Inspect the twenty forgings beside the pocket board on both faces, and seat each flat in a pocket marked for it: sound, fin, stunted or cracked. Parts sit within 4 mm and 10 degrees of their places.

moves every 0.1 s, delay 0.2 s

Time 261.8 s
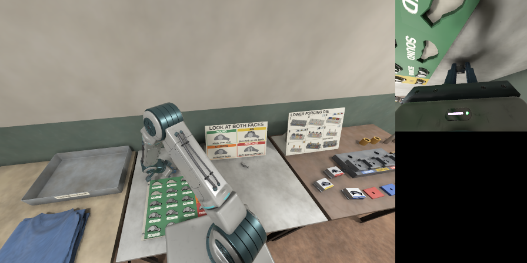C543 R462695365533588535428499570020e479564328

hold
R500500500
hold
hold
R501500501496500504522
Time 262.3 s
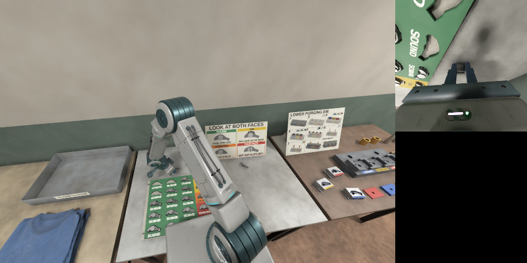C543 R462695365526592528428500570020e484563332

R502501502492500508500
R504501504490501510500
R503500503490501510500
R501500502490500510500
R500500501490500510500
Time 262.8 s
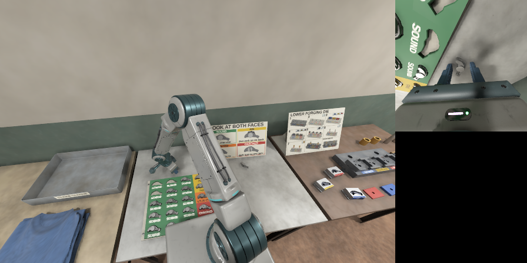C543 R463695366514598515429500570042e496562338

R501500500491500509500
R500499500493500507500
R500500500496500504500
hold
R500500500
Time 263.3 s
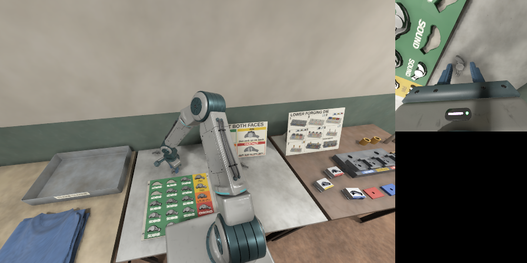C543 R464695366501600501428500570042e510565345

hold
R500500500500500500460
R500500500500500500460
R500500500500500500460
hold
R500498500
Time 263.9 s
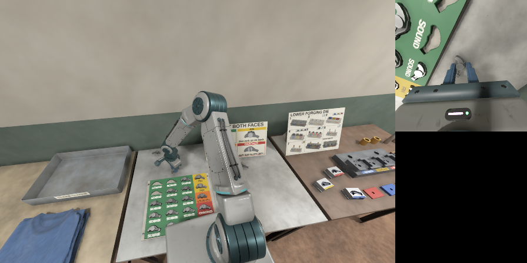C543 R464695366500600501428500570020e511565345

R500492500
R499485499500501500500e508492496
R495480495500506500500
R490479489500512500500
R481483480500516500500
